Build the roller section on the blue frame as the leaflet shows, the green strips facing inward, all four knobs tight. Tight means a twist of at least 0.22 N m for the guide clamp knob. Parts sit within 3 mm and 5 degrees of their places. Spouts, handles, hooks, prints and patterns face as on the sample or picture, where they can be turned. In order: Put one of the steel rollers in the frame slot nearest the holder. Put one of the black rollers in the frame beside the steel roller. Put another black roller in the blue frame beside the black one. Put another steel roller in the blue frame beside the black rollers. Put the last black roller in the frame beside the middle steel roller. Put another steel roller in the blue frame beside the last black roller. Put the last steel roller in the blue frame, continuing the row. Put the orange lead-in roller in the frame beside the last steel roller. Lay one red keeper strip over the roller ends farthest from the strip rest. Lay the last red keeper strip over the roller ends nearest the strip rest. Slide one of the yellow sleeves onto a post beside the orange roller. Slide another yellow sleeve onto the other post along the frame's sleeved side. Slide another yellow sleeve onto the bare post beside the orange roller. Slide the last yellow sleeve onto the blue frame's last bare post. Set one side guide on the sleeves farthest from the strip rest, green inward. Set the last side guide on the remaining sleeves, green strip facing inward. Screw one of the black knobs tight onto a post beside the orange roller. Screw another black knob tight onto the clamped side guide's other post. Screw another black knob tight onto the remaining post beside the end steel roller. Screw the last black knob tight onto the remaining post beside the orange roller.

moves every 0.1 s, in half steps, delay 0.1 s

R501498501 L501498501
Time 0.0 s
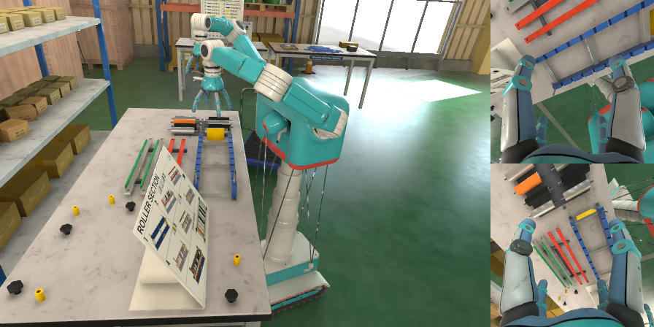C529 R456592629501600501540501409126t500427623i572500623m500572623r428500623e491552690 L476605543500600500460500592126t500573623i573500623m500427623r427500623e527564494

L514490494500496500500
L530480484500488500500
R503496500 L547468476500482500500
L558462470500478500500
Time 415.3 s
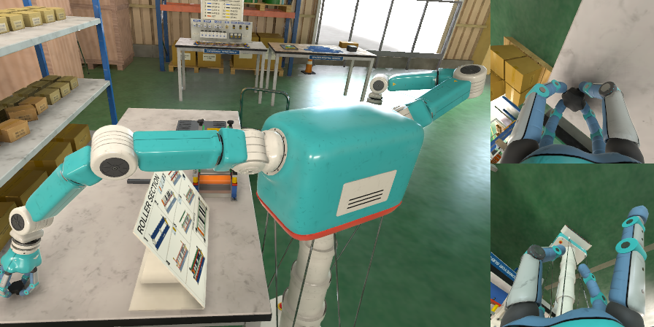C529 R640630563500600500534500406032t500477623i592500612m500523623r406500611e699561525 L363679391468592478514528595029t500523623i520500624m500480624r479500623e435583406

Lt500491497i488500495m500511496r508500496
Lt500494498i491500497m500509497r505500497
Lt500495499i492500497m500508497r506500498
Lt500496499m500508497r506500498
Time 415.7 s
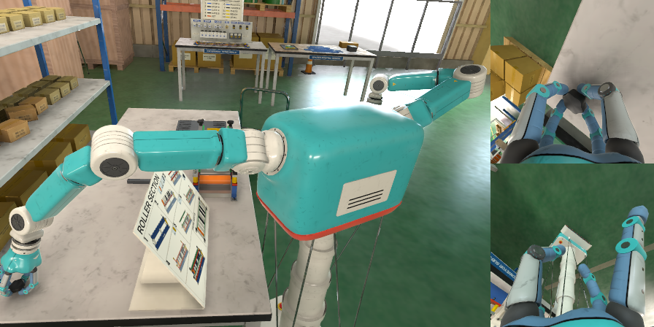C529 R640630563500600500534500406032t500477623i592500612m500523623r406500611e699561525 L363679391468592478514528595023t500519622i517500622m500482622r482500622e435583406

hold
hold
L513490510
L530482521
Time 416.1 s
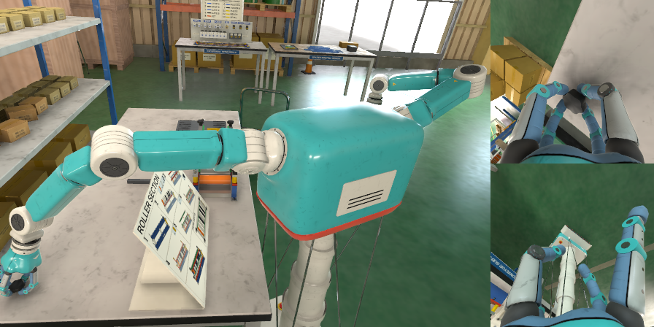C529 R640630563500600500534500406032t500477623i592500612m500523623r406500611e699561525 L363679391468592478514528595022t500519622i517500622m500483622r482500621e435583406

L545484531
L555492535
L555496538
L553498535
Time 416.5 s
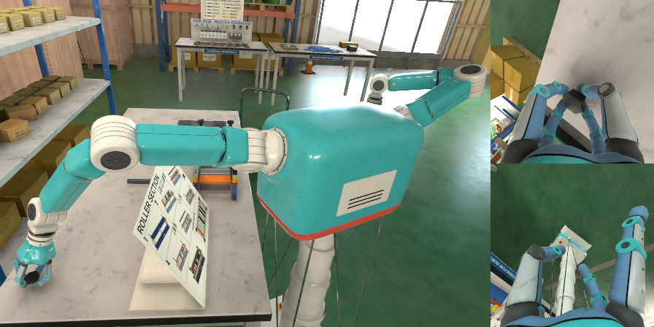C529 R640630563500600500534500406032t500477623i592500612m500523623r406500611e699561525 L372677397468592478514528595022t500519622i517500622m500483622r482500621e438575402

L537504525
L523512514t500497499i495500498m499506498r504500499
L510510504t500499499i498500499m500502499r501500499
Lt500501500i501500500m500499500r499500500
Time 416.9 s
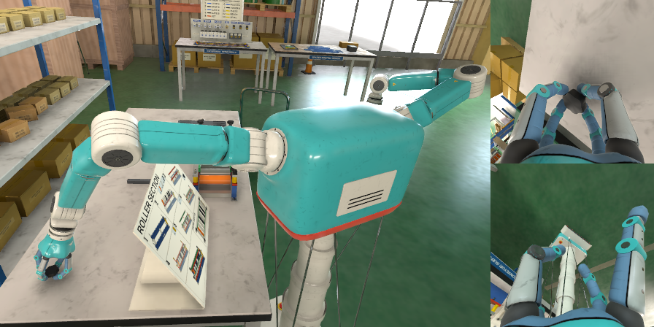C529 R640630563500600500534500406032t500477623i592500612m500523623r406500611e699561525 L380678402468592478514528595022t500519622i517500622m500483622r482500622e440573399

Lt500502500i502500500m500498500r498500500
Lt500503500i503500500m500497500r497500500
L500498500t500505500i504500500m500496500r496500500
Lt500508500i510500500m500491500r491500500
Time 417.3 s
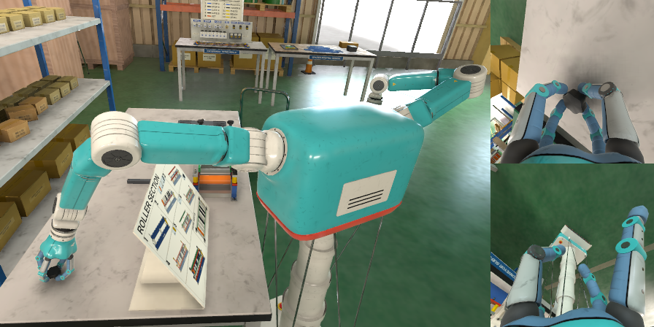C529 R640630563500600500534500406032t500477623i592500612m500523623r406500611e699561525 L380679402468592478514528595027t500521622i519500622m500481623r480500622e440573400

Lm500491500r492500501
Lt500505501i508500501
Lr497500501
hold
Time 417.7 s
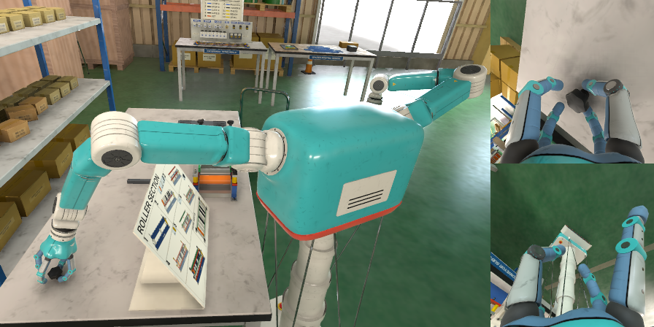C529 R640630563500600500534500406032t500477623i592500612m500523623r406500611e699561525 L380679403468592478514528595043t500529623i527500622m500472623r472500622e440573400

hold
L507474504501500499500t500502500i502500500m500498500r498500500
L513454507504500496500t500504500i504500500m500496500r496500500
L508458503510500487500i504500500r496500500
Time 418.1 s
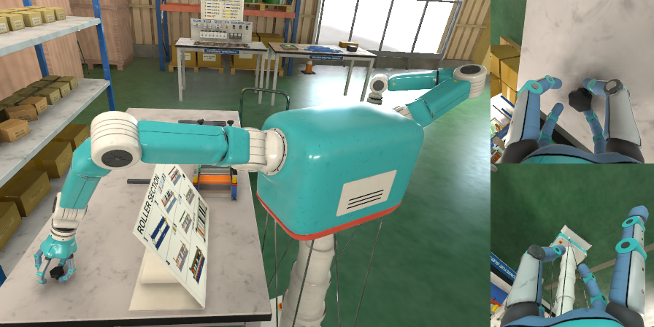C529 R640630563500600500534500406032t500477623i592500612m500523623r406500611e699561525 L381677403468592478514527595046t500530623i530500623m500470623r470500623e441572399

L499476499513500479500
L491486494517500474500
L490488496517500474500
L493486496518500476500
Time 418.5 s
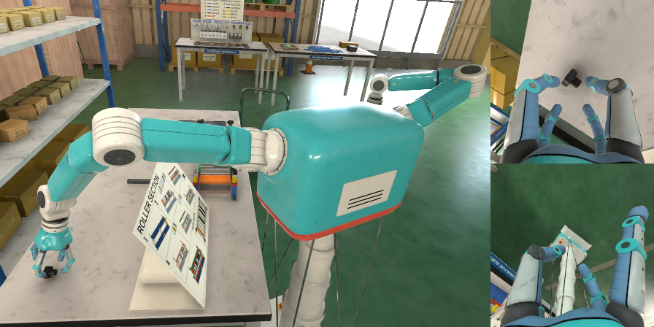C529 R640630563500600500534500406032t500477623i592500612m500523623r406500611e699561525 L381671403481597486516517597053t500534623i533500623m500467623r467500623e442570396

L494488497517500477500
L494492497513500482500
L496494499508502486500
hold
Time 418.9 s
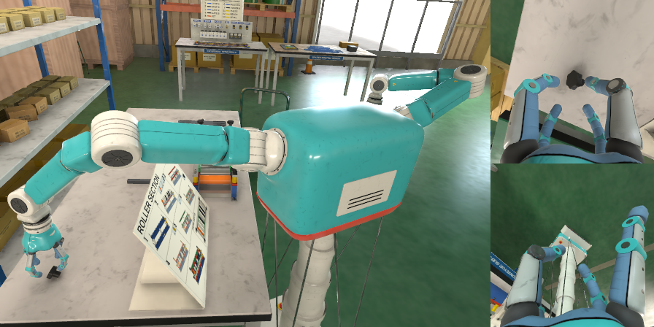C529 R640630563500600500534500406032t500477623i592500612m500523623r406500611e699561525 L380669403497600498518503598053t500534623i534500623m500467623r467500623e440573400

L500496500501500499500
hold
hold
hold
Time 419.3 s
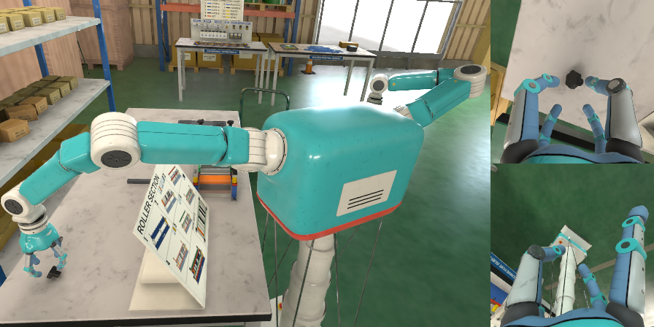C529 R640630563500600500534500406032t500477623i592500612m500523623r406500611e699561525 L380669403500600500518500598053t500534623i534500623m500467623r467500623e439574401

hold
L501498499
hold
L500498497
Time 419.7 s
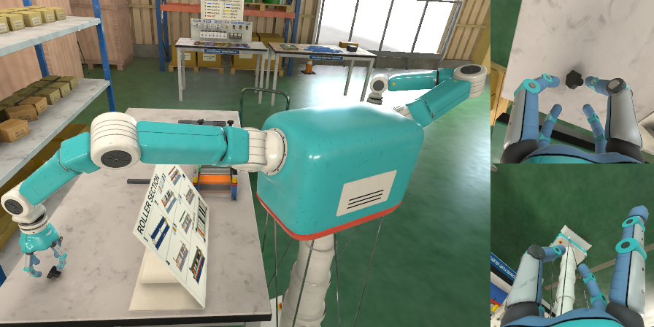C529 R640630563500600500534500406032t500477623i592500612m500523623r406500611e699561525 L380669403500600500518500598053t500534623i534500623m500467623r467500623e439574401

hold
hold
hold
L497518508500496500500
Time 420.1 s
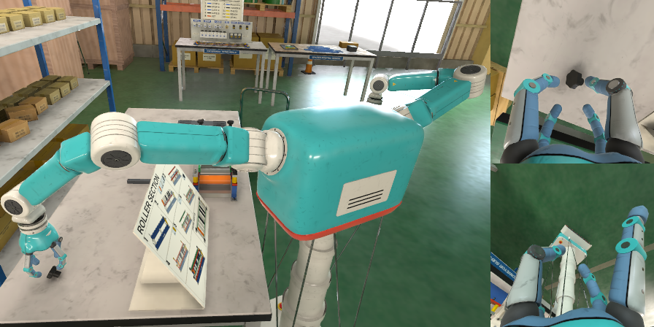C529 R640630563500600500534500406032t500477623i592500612m500523623r406500611e699561525 L380669402500600500518501598053t500534623i534500623m500467623r467500623e439574401

L496538516500492500500
L497546511500492500500
L499540504500494500500
L500522500
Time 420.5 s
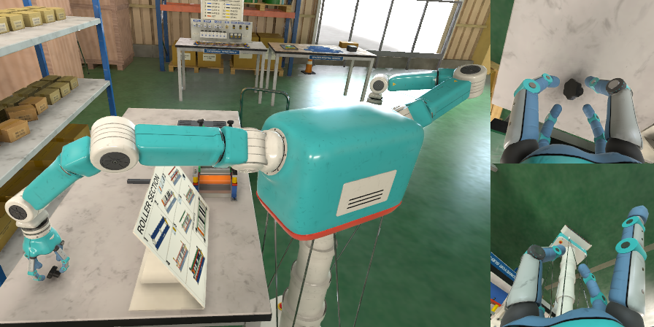C529 R640630563500600500534500406032t500477623i592500612m500523623r406500611e699561525 L379676405500600499514500599053t500534623i534500623m500467623r467500623e437578404

L501506499
hold
Lt500495500i496500500m500503500r504500500
L500498500i495500500m500504500
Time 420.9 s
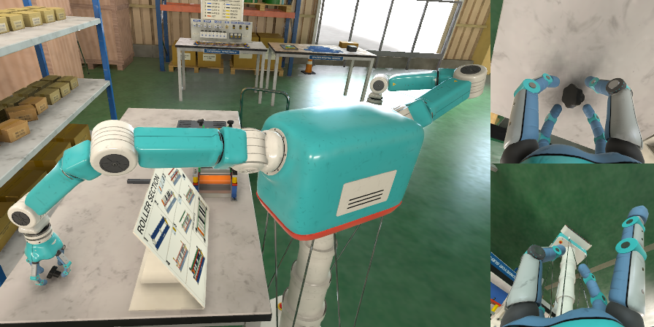C529 R640630563500600500534500406032t500477623i592500612m500523623r406500611e699561525 L379679405500600499513501599053t500534623i534500623m500467623r467500623e436580406

Lt500494500i495500500r505500500
Lt500494500i495500500m500504500r504500500
Lt500495500i495500500m500504500r504500500
Lt500494500i495500500m500504500r504500500
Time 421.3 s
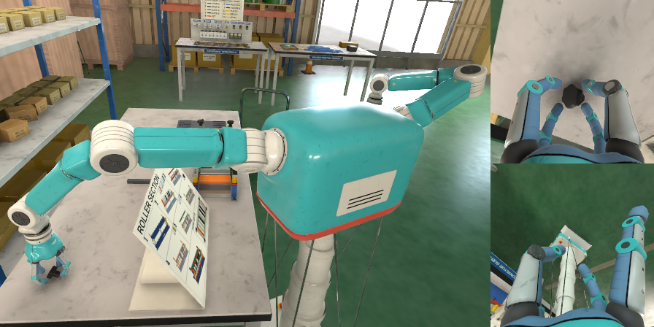C529 R640630563500600500534500406032t500477623i592500612m500523623r406500611e700561525 L379679405500600499513501599043t500527623i529500623m500471623r471500623e436580406

Lt500495500i495500500m500504500r504500500
Lt500495500i495500500m500504500r504500500
Lt500499500i495500500m500504500r505500500
Li495500500m500504501r499500500
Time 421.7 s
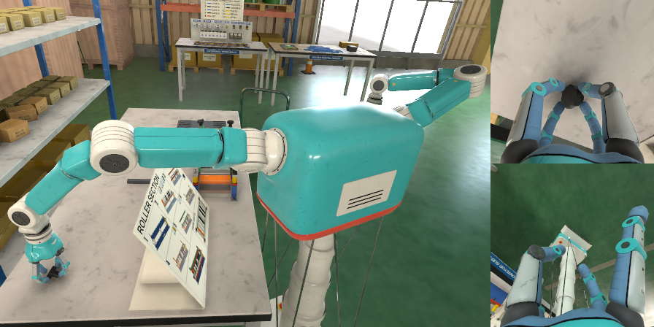C529 R640630563500600500534500406032t500477623i592500612m500523623r406500611e699561525 L379679405500600499513501599032t500521624i523500623m500475623r475500623e436580406

Li495500500m500499501r499500500
Li494500500m500499500
Li494500500
Li494500500
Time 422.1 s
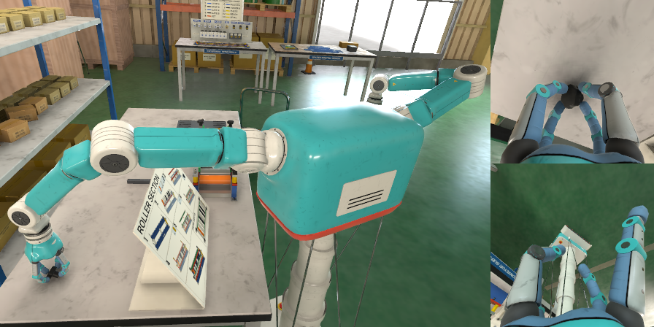C529 R640630563500600500534500406032t500477623i592500612m500523623r406500611e699561525 L379679405500600499513501599032t500522624i517500623m500476624r474500623e436580406

Lt500498499i498500499m500502499r502500499
Lt500490496i487500493m500514495r514500495
Lt500484493i479500487m500522490r522500490
Lt500480489i473500481m500528484r528500485
